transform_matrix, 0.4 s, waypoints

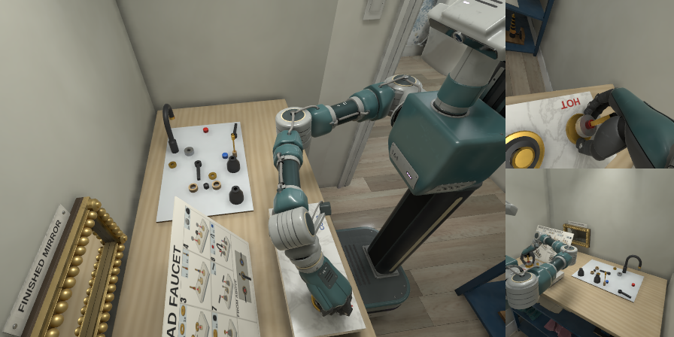R 393 289 83, 1 2 -100, -67 74 0, 40, tips 15 19 125, 24 74 125, 6 74 126, -10 40 66, -21 39 59. Base. Camera 566 456 717, -7 -67 -74, -99 12 -2
matrix: -0.743 -0.669 0.011 0.393 -0.669 0.743 0.015 0.289 -0.018 0.004 -1.000 0.083; gripper: 0.040; thumb: 0.015 0.019 0.125; index: 0.024 0.074 0.125; middle: 0.006 0.074 0.126; ring: -0.010 0.040 0.066; little: -0.021 0.039 0.059
base: 0.000 0.000 0.000

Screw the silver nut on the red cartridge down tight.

matrix: -0.428 -0.904 0.018 0.393 -0.903 0.428 0.018 0.291 -0.024 -0.008 -1.000 0.084
